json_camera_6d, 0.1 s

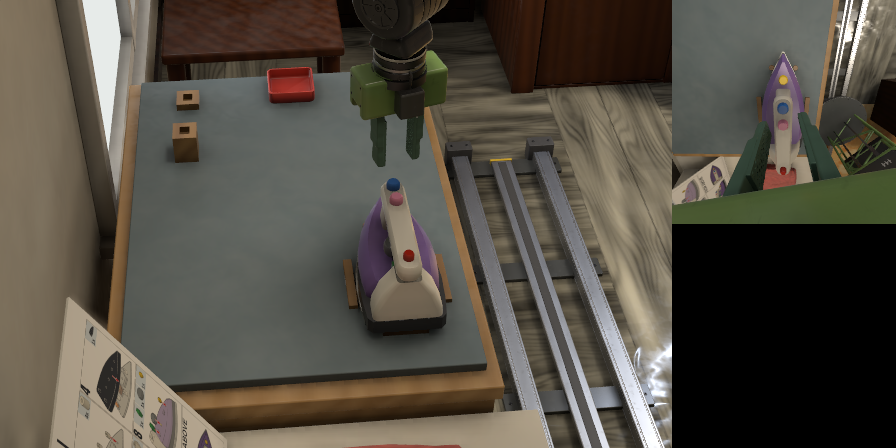R 77 -85 1441, 0 76 65, 94 -23 26, 36. Base. Camera 1054, 0 -76 -65
{"arm": {"position": [0.077, -0.085, 1.441], "rotation": [-0.346, -0.610, 0.713, 0.938, -0.229, 0.260], "gripper": 0.036}, "base": [0.000, 0.000, 0.000]}

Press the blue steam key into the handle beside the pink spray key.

{"arm": {"position": [0.088, -0.115, 1.403], "rotation": [-0.346, -0.609, 0.714, 0.938, -0.230, 0.259], "gripper": 0.051}, "base": [0.000, 0.000, 0.000]}
